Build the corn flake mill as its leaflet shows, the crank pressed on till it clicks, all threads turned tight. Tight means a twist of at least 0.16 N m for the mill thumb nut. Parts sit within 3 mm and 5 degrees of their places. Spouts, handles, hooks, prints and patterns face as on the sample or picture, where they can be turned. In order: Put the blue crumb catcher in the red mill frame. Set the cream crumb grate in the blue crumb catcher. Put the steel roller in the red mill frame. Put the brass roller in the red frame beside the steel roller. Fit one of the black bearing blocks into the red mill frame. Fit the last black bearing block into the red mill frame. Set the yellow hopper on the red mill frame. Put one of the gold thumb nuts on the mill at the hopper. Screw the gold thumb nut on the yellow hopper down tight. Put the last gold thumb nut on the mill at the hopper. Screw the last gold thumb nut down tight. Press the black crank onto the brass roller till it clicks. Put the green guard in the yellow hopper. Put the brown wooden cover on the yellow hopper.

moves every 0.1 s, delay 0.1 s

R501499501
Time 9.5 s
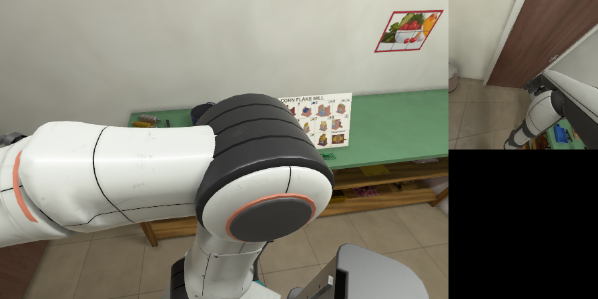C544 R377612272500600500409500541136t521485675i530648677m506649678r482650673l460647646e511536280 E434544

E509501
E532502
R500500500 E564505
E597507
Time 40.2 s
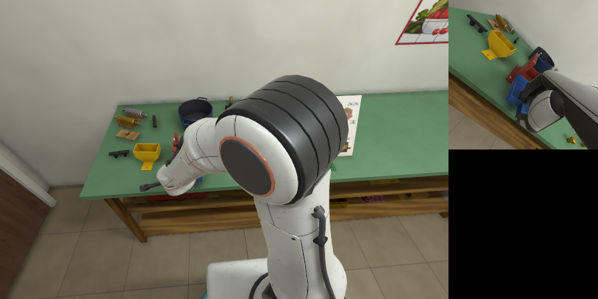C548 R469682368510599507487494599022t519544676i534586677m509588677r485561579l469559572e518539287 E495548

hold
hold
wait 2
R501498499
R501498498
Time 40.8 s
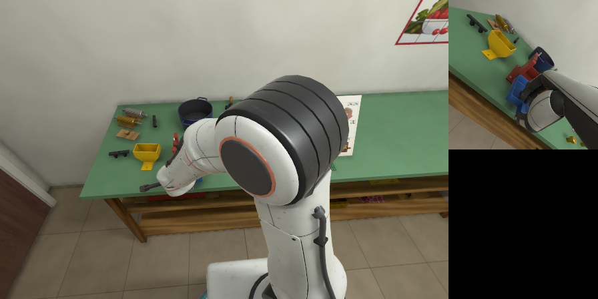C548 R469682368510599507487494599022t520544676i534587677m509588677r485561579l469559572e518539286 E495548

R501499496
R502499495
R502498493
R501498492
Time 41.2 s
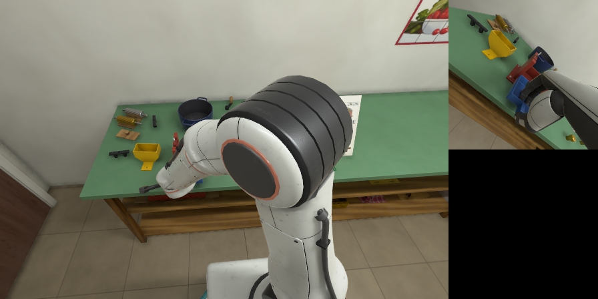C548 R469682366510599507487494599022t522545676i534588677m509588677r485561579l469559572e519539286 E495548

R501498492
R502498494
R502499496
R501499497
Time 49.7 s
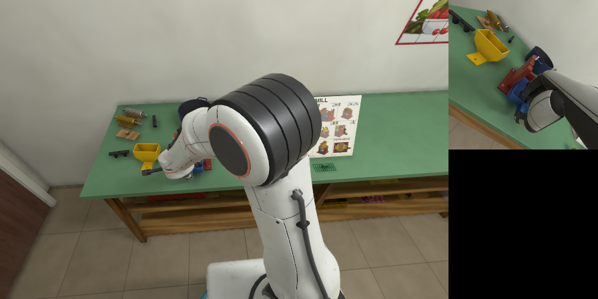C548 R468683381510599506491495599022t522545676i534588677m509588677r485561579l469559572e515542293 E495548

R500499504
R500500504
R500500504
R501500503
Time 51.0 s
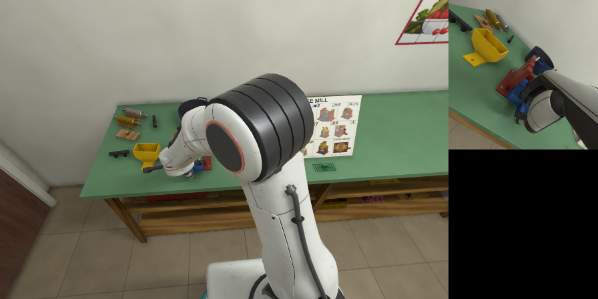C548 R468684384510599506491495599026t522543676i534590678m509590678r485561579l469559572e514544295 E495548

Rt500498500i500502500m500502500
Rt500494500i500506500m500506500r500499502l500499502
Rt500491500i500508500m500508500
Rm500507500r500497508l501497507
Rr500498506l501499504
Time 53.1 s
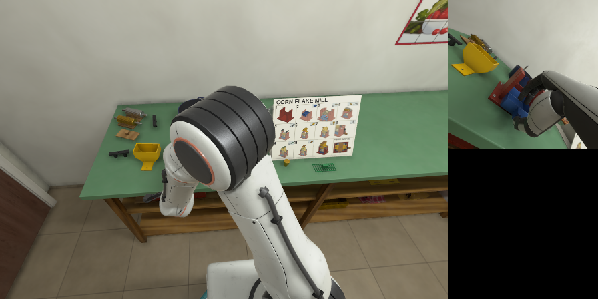C548 R468680385509586550492450587045t521533676i534599678m509600678r486557594l470556584e504548295 E495548

R500499510
R500499509
R500499507
R501499505
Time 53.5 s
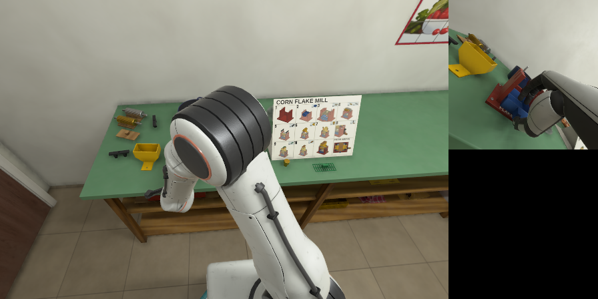C548 R467680390509586551492450586045t521533676i534599678m509600678r486557594l470556584e504549298 E495548

R501499503
hold
hold
hold
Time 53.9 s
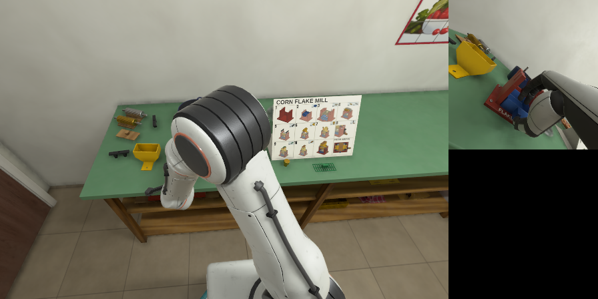C548 R467680391509586551492450586045t521533676i534599678m509600678r486557594l470556584e504549298 E495548

R501498498
R501497495
R502493491
R502488488
R502480485
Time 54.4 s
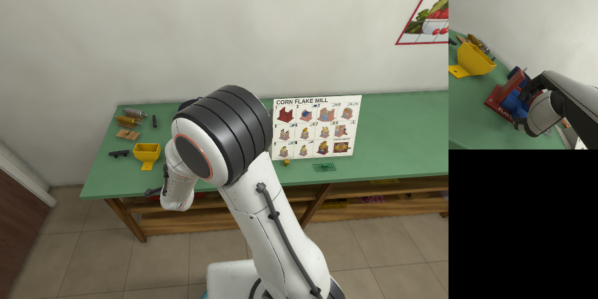C548 R467679389509586551492450586045t521533676i534599678m509600678r486557594l470556584e505548297 E495548

R502473483
R502464485
R502456488
R501450493
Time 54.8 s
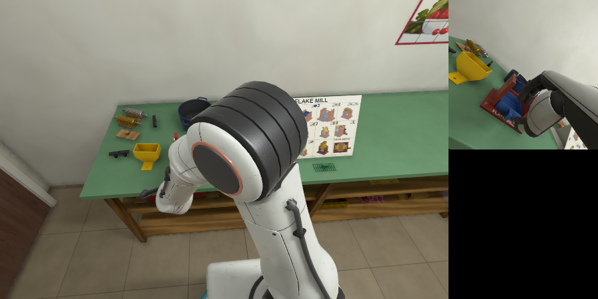C548 R468667383509585551492449586045t521533676i534599678m509600678r486557594l470556584e513541287 E495548

R501449497
R501451499
R501458500
R501470500
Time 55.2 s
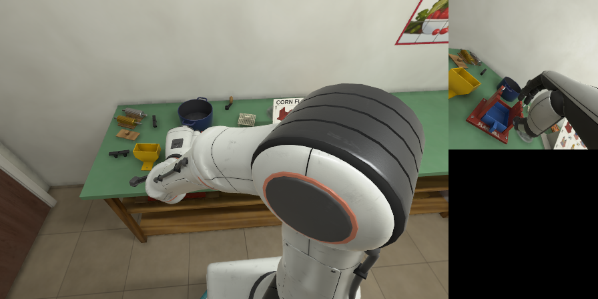C548 R468646381509585551492450586045t521533676i534599678m509600678r486557594l470556584e528535275 E495548

R501482500
hold
R501497500
hold
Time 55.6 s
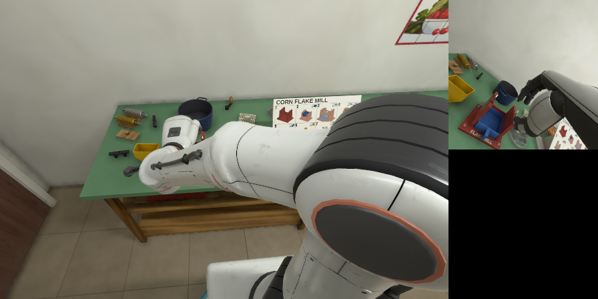C548 R468637381509586551492450586045t521533676i534599678m509600678r486557594l470556584e533534270 E495548

hold
Rt500499501i499503501m500499500
Rt500489502i497515503m499487492
Rt500472503i495532503m498469469
Rt500462500i492536500m499464442
Rt501465496i493528496m500478445
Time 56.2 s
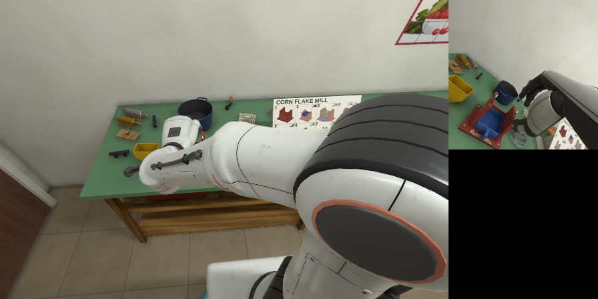C548 R468637381509586551492450586058t521520679i531617681m508583666r486557594l470556584e533534270 E495548

Rt501479496i494517495m501497467
Ri496509497m501500486
Rt500496499m501500493
hold
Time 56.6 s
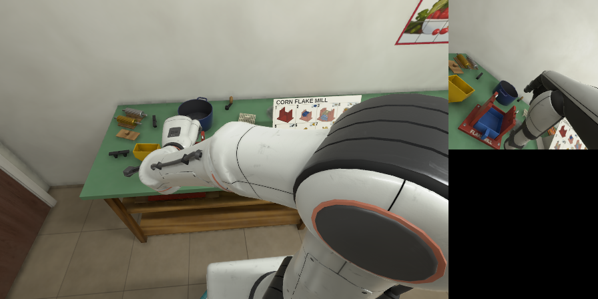C548 R468637381509586551492450586096t522485675i523643678m508563610r486557594l470556584e533534270 E495548

hold
B506503500
B517510500
B530517500
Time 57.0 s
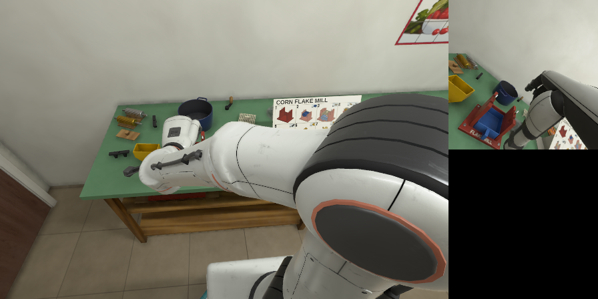C548 R468637381509585551492449586099t522484675i522647677m509562606r486557594l470556584e532534272 E495548

B539523500
B547527500
B551529500
R500500501 B550529500
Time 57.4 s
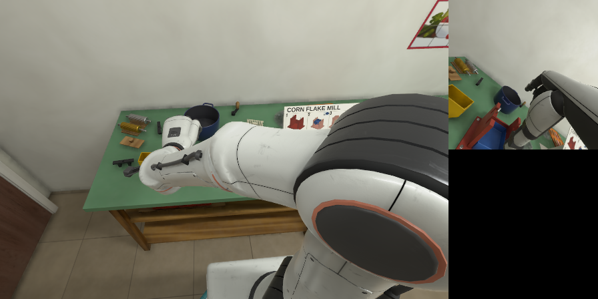C548 R468637381509585551492449586099t522484675i522647677m509562606r486557594l470556584e533534271 E495548

B547527500
B540523500
B531518500
B519511500
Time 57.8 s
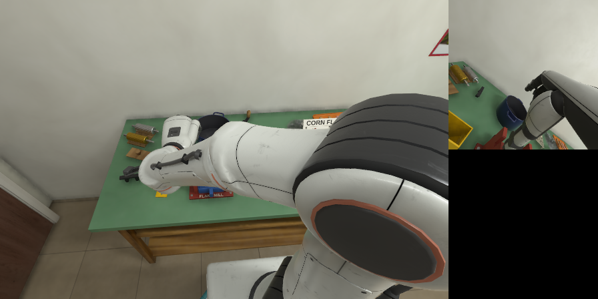C548 R468638381510586551492450586099t522484675i522648677m509562606r486557594l470556584e534534270 E495548

hold
hold
hold
hold
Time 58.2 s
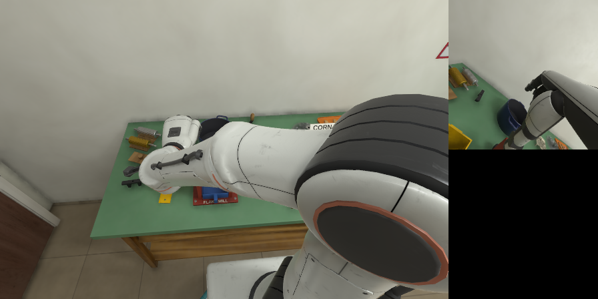C548 R468637381509586551492450586099t522484675i522648677m509562606r486557594l470556584e533534270 E495548

hold
hold
hold
hold
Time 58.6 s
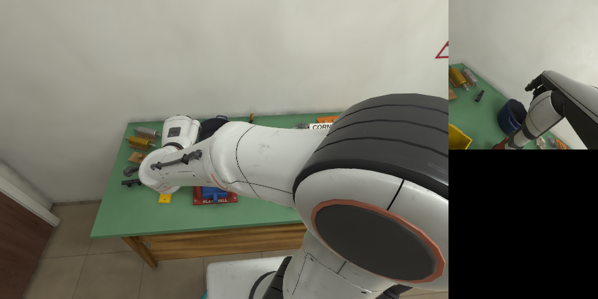C548 R468637381509586551492450586099t522484675i522648677m509562606r486557594l470556584e533534270 E495548

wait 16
R504500501500502500500t500509502i500497501
R508502504499504500500t500514502i500491502
R514505508498508500500t499516501i499488501
R519507511497511499500t499511500i499490500
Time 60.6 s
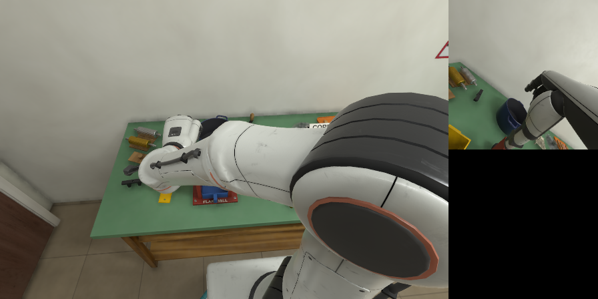C548 R470638382511586550496451587084t522495677i522639679m509562606r486557594l470556584e532534272 E495548

R524508514496514499500t500510499i500494498
R527509516496516499500t500511500i500493499
R528509517496516500500t500512500i500489500
R528509517496516500500t500512500i500487500
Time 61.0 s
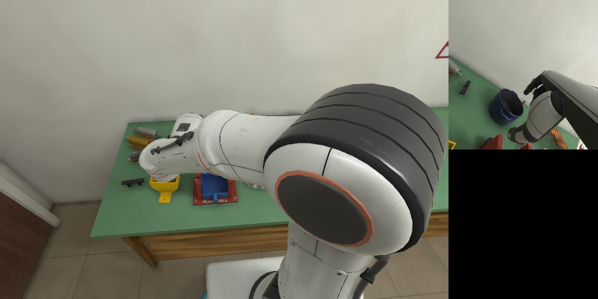C548 R481642388522589541514456589064t521509677i521628678m509562606r486557594l470556584e526535278 E495548

R529509516496517500500t500510500i500488500
R529510516496517500500t500509500i500488500
R529509517497517500500t500509500i500488500
R529509517497516500500t500509500i500488500
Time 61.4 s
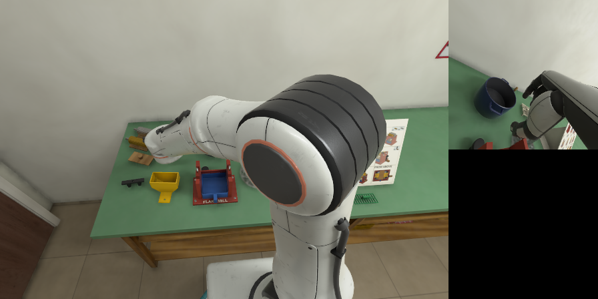C548 R492647394529591529534462586045t521521677i521614678m509562606r486557594l470556584e523537284 E495548

R530509517496516500500t500509500i500489500
R530509517496516501500t500502500i500495500
R530509517497517501500t500503500i500496500
R530509517497517501500i500497499
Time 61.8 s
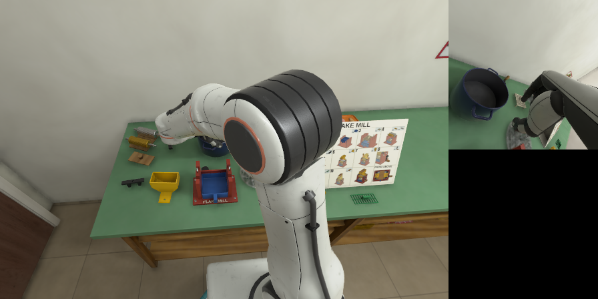C548 R505651401533593516555467577029t521531677i522601678m509561605r486557594l470556584e519542294 E495548

R529509517497516502500t501511498i501488498m500500497r500501497l500500498
R529509516497516502500t500502500i500499500m500501500r500501500l500500501
R530509516497516502500t501508498i501493499m500500498r500500498l500500499
R531510517498516502500t500496501i499505501m500500502r500500502l501500501
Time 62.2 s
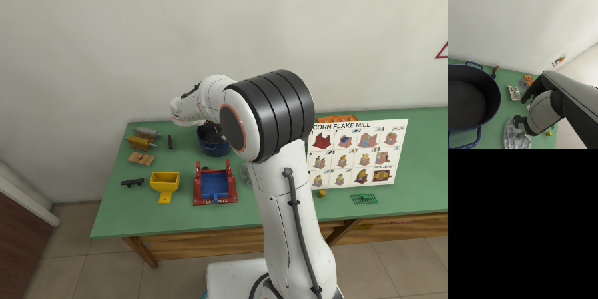C548 R517656408533595502574473562019t522537676i522594677m509562604r486557592l470556583e518547306 E495548

R531510516498516502500i499504501r500500501
R530509515498516503500
R531509516498516503500
R531509516498516503500
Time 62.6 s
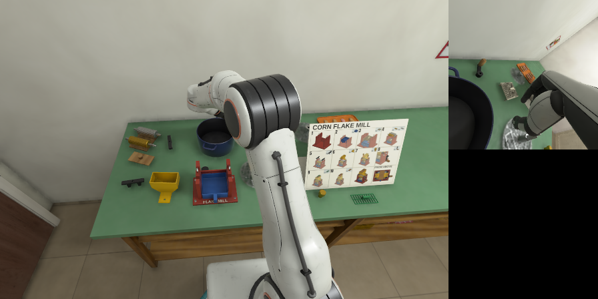C548 R530660415527596490588479543025t522534677i522599678m509562605r486557594l470556584e519555318 E495548

R531510516498516503500
R531509516498516503500
R531510516499516504500
R531510515499516504500
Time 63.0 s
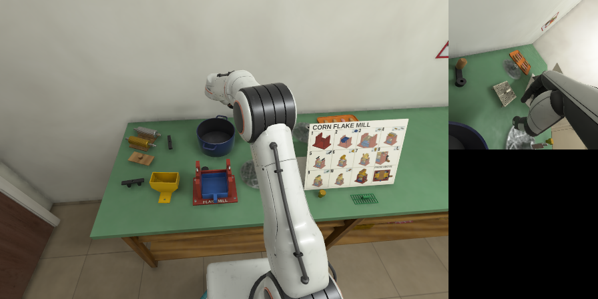C548 R544665423517596480598486517025t522534677i522599678m509562605r486557594l470556584e525570333 E495548

R531509515499516504500
R531510515499515504500
R528509514500514503500
R524507512500512502500
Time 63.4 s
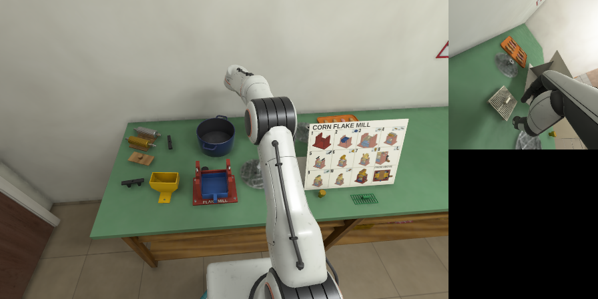C548 R555669429507597475600492496025t522534677i522599678m509562605r486557594l470556584e531582342 E495548

R516505507500508502500
R510503503501505501500
R504500501501502500500
R502499501
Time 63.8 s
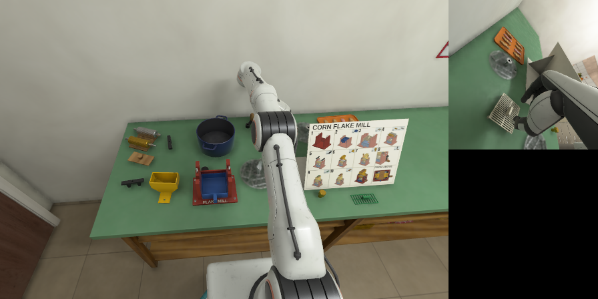C548 R562672433500597475598495482025t522534677i522599678m509562605r486557594l470556584e536595348 E495548

R501500500500500500500
hold
hold
hold
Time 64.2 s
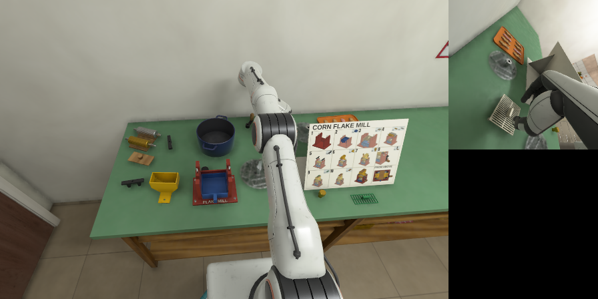C548 R563673433500597475598495482025t522534677i522599678m509562605r486557594l470556584e536596348 E495548

hold
hold
R499499498
hold
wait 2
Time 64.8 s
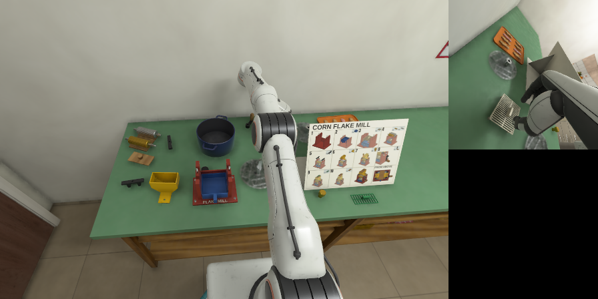C548 R562672433500597475598495482025t522534677i522599678m509562605r486557594l470556584e536596348 E495548

R499500499
R499502500
R498506500
R498510500
R498513500500499500500
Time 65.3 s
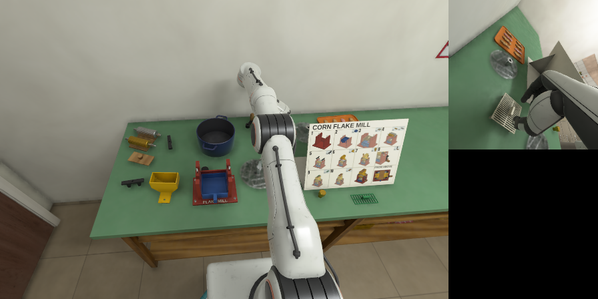C548 R562674433500597475598495482025t522534677i522599678m509562605r486557594l470556584e535597348 E495548

R499514500
R500512499
R501511498t500504500i500496500
R501508499t500510500i500491500
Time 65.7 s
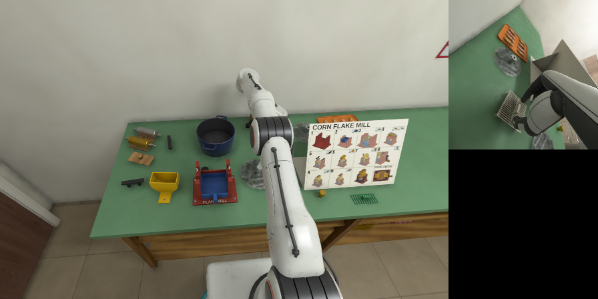C548 R561680433501597474598495482025t522534677i522599678m509562605r486557594l470556584e535600349 E495548

R501504499t500513500i501487500
Rt500512500i500492500
Rt500503499i500496499m500500499r500500499
R500501499t501505498i501493497m500500496r500500496l500501497
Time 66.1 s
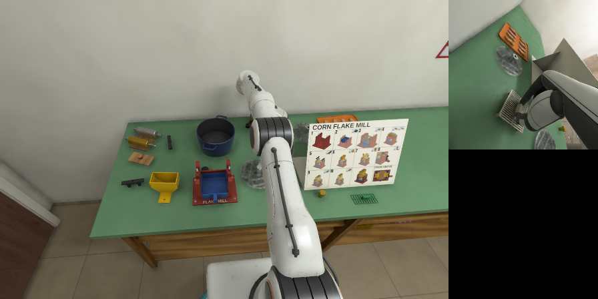C548 R561682434500597475598495482010t521544677i522590679m509562605r486557594l470556584e535600349 E495548

Rt501508497i501489496m500499495l501500496
Rt501507498i501491497m500500495r500500496l501501496
Rt501508497i501491497m500500495r500500496l501501496
Rt502508498m500500495r500500496
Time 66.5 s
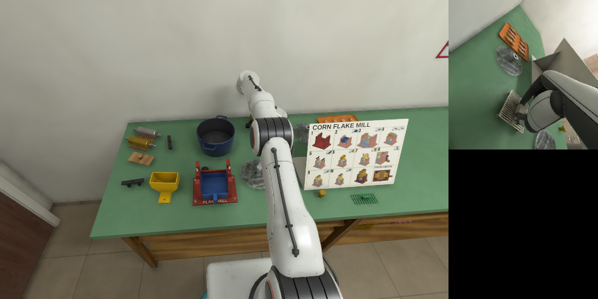C548 R561682434500597475598495482010t521544676i522588678m509562600r486557589l470556580e535601349 E495548

Rt502509498i501492498m500500496r500501496l500501497
Rt502507498i501493498m500500496r500501496l500501497
Rt502508498i501492498m500500496r500501496l500501497
Rm500500496r500501496l500501497
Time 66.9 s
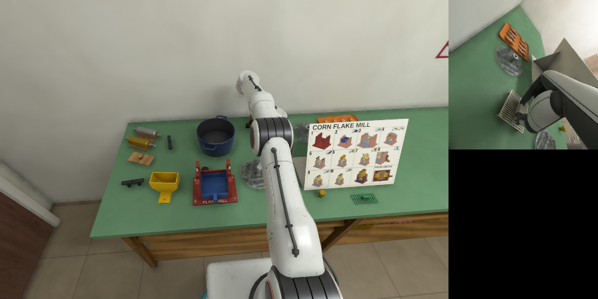C548 R561682434500597475598495482010t521544676i522588677m510562594r486558584l470558576e535601349 E495548

Rt502505499i501495499m500501496l500501497
Rt502507498i501493498r499502498
R500497498t501503499i500496499m499502498
R500494499t501502500i500497500m499501500
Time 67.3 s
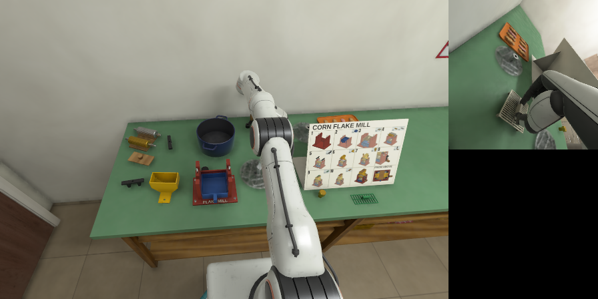C548 R561682433500597475598495482010t521544676i522589678m510563590r486560580l469559573e535601349 E495548

R500488499m500500502r500500501l501499501
R501483498t500504499m500499503r500500502l501499502
R501476497i501495498m500500503
R500471495
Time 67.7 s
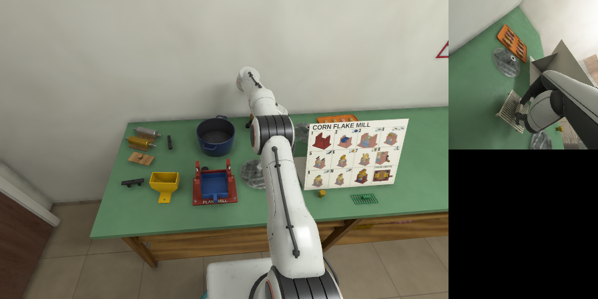C548 R561675433501597475598495482011t521543676i522589678m509563592r486560582l469558574e535597348 E495548

R499466491
R499461487
R499458486t500506499m500500501r500500501l500500501
R499457485t501507499i501494499r499500500
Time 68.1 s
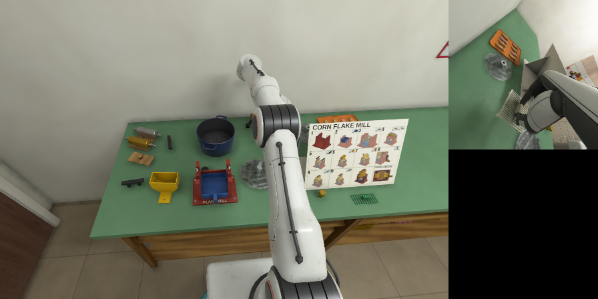C548 R561662429500597475598495482011t521543676i522589677m509563593r486560582l469558575e535587345 E495548

R499461486t501508499i501493499m500500499r500501498l500500499
R499467488t501508498i501491498m500501497r500501497l500501498
R499477491t501509498i501489498
R500486494t501510497i501489497r500501498l501501499
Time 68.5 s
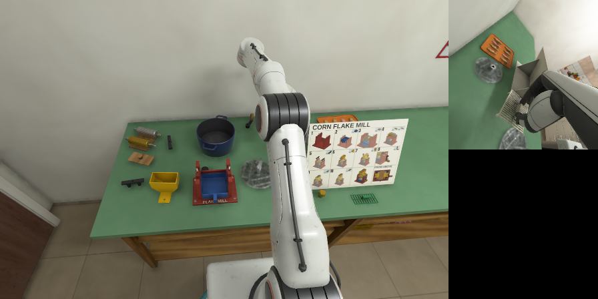C548 R560645424500597475598495482011t521544676i522588678m509564590r486560581l469559573e535574338 E495548

R500494496m500500499
Rt501507499i501493498m500500499
Rt500504499i500496499m500499500
Rm500499502r500499501l501499501
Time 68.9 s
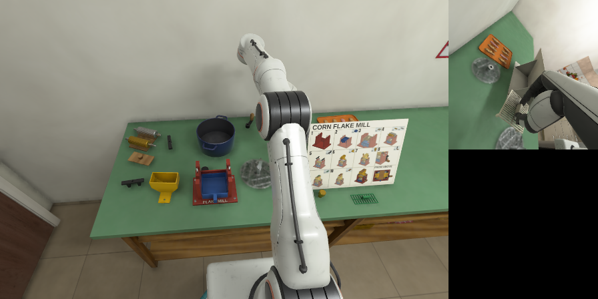C548 R560644424501597475598495482011t521543676i522588678m509564589r486561580l469560573e535574338 E495548

Rm500499503r500499502l501499502
Rm500500503r500499502 B500503500
B499508500
B499515500
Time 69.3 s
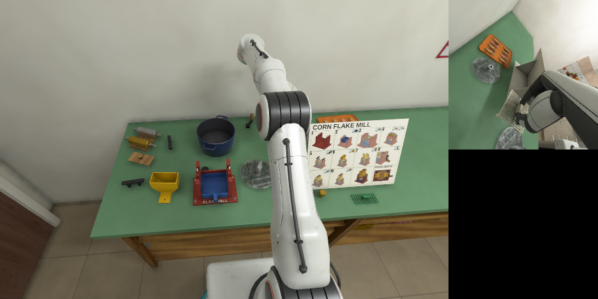C548 R560644424500597475598495482011t521543676i522589678m509563592r486560582l470559574e535574338 E495548

B498521500
B498527500
B498533500
B497538500
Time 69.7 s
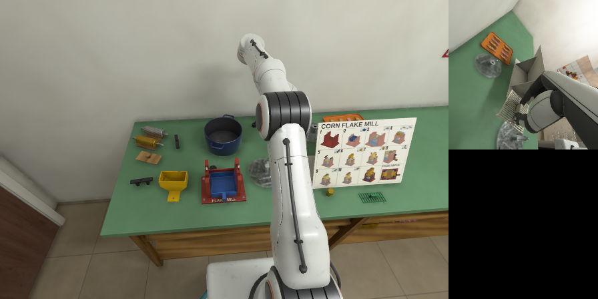C548 R560644424500597475598495482011t521543676i522589678m510563593r486560582l470559575e535574338 E495548

Ri501495499m500500501r500500501l500499501 B497543499
B497548499
B496553500
B495557500
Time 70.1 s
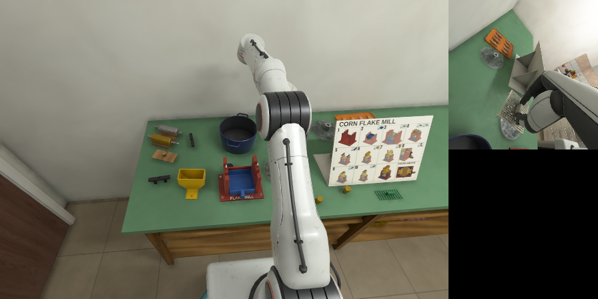C548 R560644424500597475598495482011t521543676i522589678m510563593r486560583l469558575e538574338 E495548

B496560500
B496563500
B495567500
B495569500
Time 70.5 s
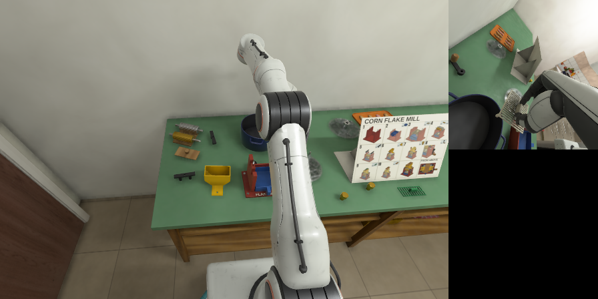C548 R560644423500597474598495482011t521543676i522589678m510563593r486560583l469558575e535574338 E495548

B495570500
B495572499
B495573499
B495573500
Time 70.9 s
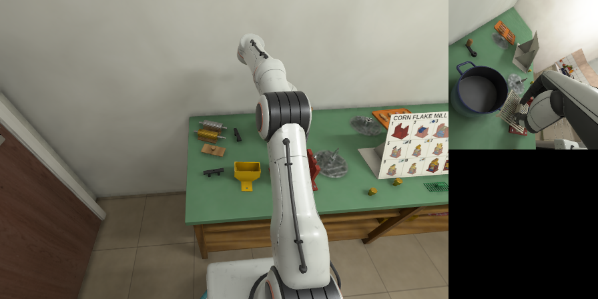C548 R560644424501597475598495482011t521543676i522589678m510563593r486560583l469558575e535574338 E495548

B494573500
B494572500
B495570500
B496570499
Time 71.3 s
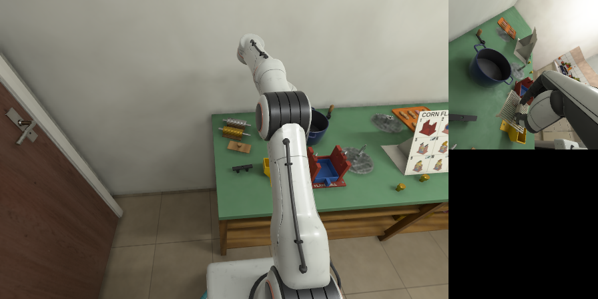C548 R560644424501597475598495482011t521543676i522589678m510563593r486560583l469558575e535574338 E495548

B496567499
B495565500
B495561500
B496556500
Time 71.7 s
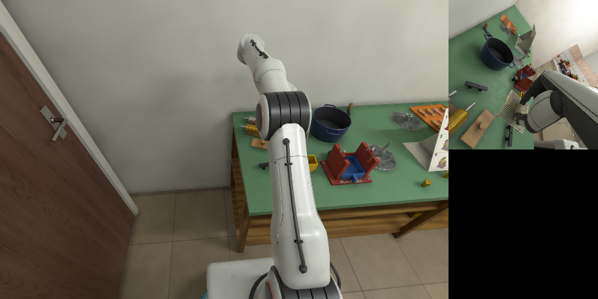C548 R560644424501597475598495482011t521543676i522589678m510563593r486560583l469558575e539574338 E495548

B496553500
B496548500
B497543500
B498538500
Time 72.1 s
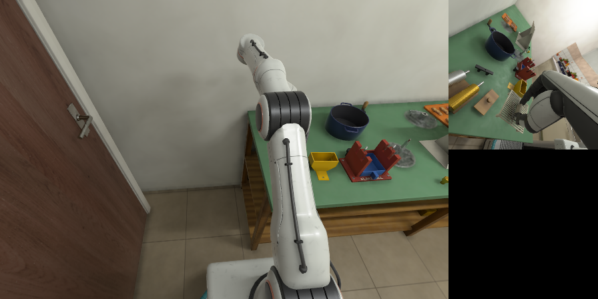C548 R560644424501597475598495482011t521543676i522589678m510563593r486560583l469558575e538574338 E495548

B498534499
B498528499
B498522500
B499515501
